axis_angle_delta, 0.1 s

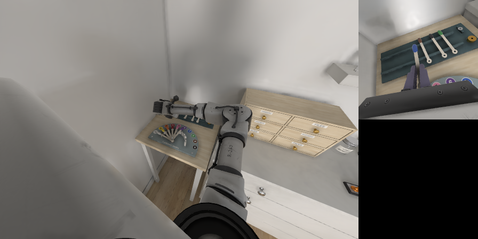R 739 410 881, 73 3 -68, 3 -100 -1, 9. Camera 237 47 1418, 59 41 -70, 57 -82 0

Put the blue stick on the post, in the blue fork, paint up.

position: -5.2 -3.5 0.3; rotation: -0.04 0.05 -1.00 7.5; gripper: 0.0
